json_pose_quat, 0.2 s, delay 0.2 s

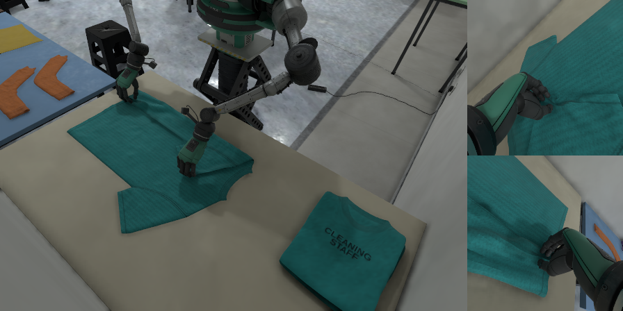R 389 -251 21, -3 -1 -100, 100 0 -3, 13, tips 15 33 124, 21 61 125, 4 61 125, -12 62 122, -28 64 110. L 517 223 23, 0 0 -100, -100 0 0, 14, tips 15 -32 125, 21 -61 125, 4 -61 125, -12 -62 121, -28 -64 109. Base. Camera 960 727 852, -54 -38 -75, -61 79 5
{"right": {"position": [0.389, -0.251, 0.021], "rotation": [0.006, -0.707, -0.707, 0.015], "gripper": 0.013, "thumb": [0.015, 0.033, 0.124], "index": [0.021, 0.061, 0.125], "middle": [0.004, 0.061, 0.125], "ring": [-0.012, 0.062, 0.122], "little": [-0.028, 0.064, 0.110]}, "left": {"position": [0.517, 0.223, 0.023], "rotation": [0.001, 0.707, -0.707, 0.001], "gripper": 0.014, "thumb": [0.015, -0.032, 0.125], "index": [0.021, -0.061, 0.125], "middle": [0.004, -0.061, 0.125], "ring": [-0.012, -0.062, 0.121], "little": [-0.028, -0.064, 0.109]}, "base": [0.000, 0.000, 0.000]}

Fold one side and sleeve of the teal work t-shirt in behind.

{"right": {"position": [0.389, -0.251, 0.015], "ring": [-0.012, 0.062, 0.121]}, "left": {"position": [0.518, 0.223, 0.016], "ring": [-0.012, -0.062, 0.122]}}
